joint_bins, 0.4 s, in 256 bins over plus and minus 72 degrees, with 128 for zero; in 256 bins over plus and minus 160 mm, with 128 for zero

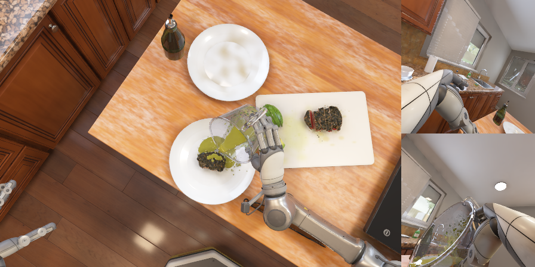R joints 16 51 -43 103 -73 -49 137, 659 -260 142, 92 19 -35, 39 -24 89, 104, tips 9 -12 132, 26 113 133, 8 110 136, -10 104 132. L joints 8 65 8 128 -131 42 -90, 578 271 303, 54 -74 -41, -84 -48 -24, 104, tips 9 10 133, 25 -112 135, 6 -113 135, -11 -113 131. Torso joints 807. Camera 509 -74 1081, 18 -6 -98, -22 -97 1

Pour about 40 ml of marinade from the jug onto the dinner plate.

128 128 128 128 128 128 128 227 128 128 128 128 128 128 128 128 128 128 128 128 128 128 128 128 128 128 128 255 128 128 128 128 128 128 128 128 128 128 128 128 128
